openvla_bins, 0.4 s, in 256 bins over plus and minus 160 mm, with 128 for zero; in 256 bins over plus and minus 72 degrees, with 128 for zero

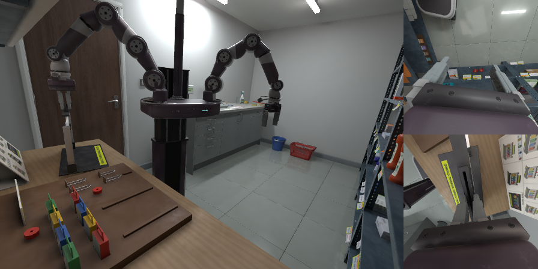R -633 -130 843, -5 96 27, -82 11 -56, 15. L 410 -64 1091, -7 96 28, 83 -9 54, 94. Base. Camera 438, 7 -96 -28

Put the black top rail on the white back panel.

123 134 131 128 128 128 0 128 128 128 128 128 128 255 128 128 128
